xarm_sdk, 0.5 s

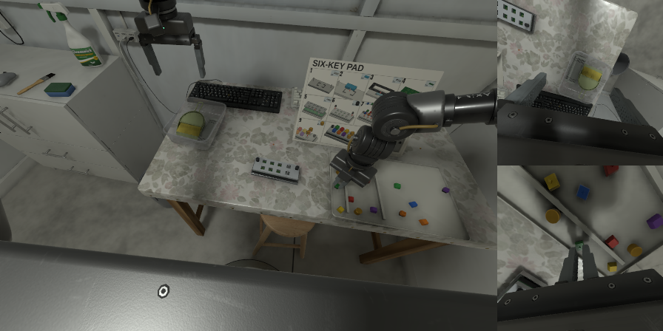R 458 -266 37, 0 0 -100, -65 -76 0, 9. L 588 235 325, 0 0 -100, 0 100 0, 110. Base. Camera 121 7 602, 56 5 -83, 10 -100 0
right.set_servo_cartesian([458.2, -266.2, 36.9, 180.0, 0.1, -40.7])
right.set_gripper_position(73)
left.set_servo_cartesian([588.0, 234.7, 325.0, -180.0, 0.0, 180.0])
left.set_gripper_position(850)
base.move(0.0, 0.0, 0.0)

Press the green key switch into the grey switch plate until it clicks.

right.set_servo_cartesian([457.5, -266.5, 66.4, 179.9, 0.1, -40.7])
right.set_gripper_position(75)
left.set_servo_cartesian([587.8, 234.7, 325.1, -180.0, 0.0, 180.0])
